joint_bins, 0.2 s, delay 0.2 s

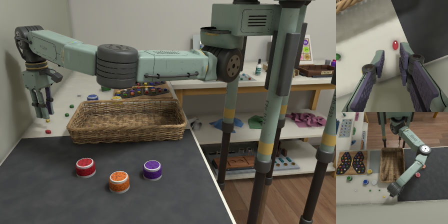R joints -31 96 85 82 84 96 158, 797 -109 81, -1 0 -100, 50 87 0, 25. Torso joints 610. Base. Camera 562 775 437, -19 -90 -40, -98 21 0

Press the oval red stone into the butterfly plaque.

128 128 129 128 128 127 128 52 128 128 128 128
